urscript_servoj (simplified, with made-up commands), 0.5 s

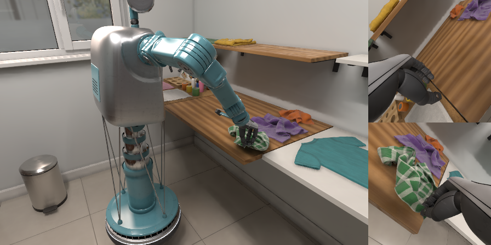R joints 48 100 -88 115 26 -16 65, 343 -485 835, 0 0 -100, 100 1 0, 0, tips 16 37 125, 22 50 126, 5 49 125. L joints 50 66 -35 144 60 -87 50, 387 235 1022, -3 0 -100, -97 26 3, 35, tips 15 -22 125, 21 -72 125, 4 -72 126. Torso joints 312. Base. Camera -303 -1104 1328, 44 80 -41, 87 -49 -2
right: servoj([0.8414, 1.7460, -1.5274, 1.9986, 0.4485, -0.2757, 1.1401])
right: rq_move(255)
right: set_thumb([0.016, 0.037, 0.125])
right: set_index([0.022, 0.050, 0.126])
right: set_middle([0.005, 0.049, 0.125])
left: servoj([0.8649, 1.1574, -0.6100, 2.5105, 1.0536, -1.5190, 0.8659])
left: rq_move(162)
left: set_thumb([0.015, -0.022, 0.125])
left: set_index([0.021, -0.072, 0.125])
left: set_middle([0.004, -0.072, 0.126])
set_torso([0.312])
set_base([0.000, 0.000, 0.0000])

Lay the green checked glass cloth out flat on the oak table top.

right: servoj([0.8202, 1.7582, -1.4900, 2.0106, 0.4990, -0.2819, 1.0996])
right: set_thumb([0.021, 0.076, 0.104])
right: set_index([0.017, 0.023, 0.111])
right: set_middle([0.005, 0.037, 0.118])
left: rq_move(161)
left: set_thumb([0.015, -0.021, 0.125])
left: set_index([0.021, -0.071, 0.125])
left: set_middle([0.004, -0.072, 0.125])
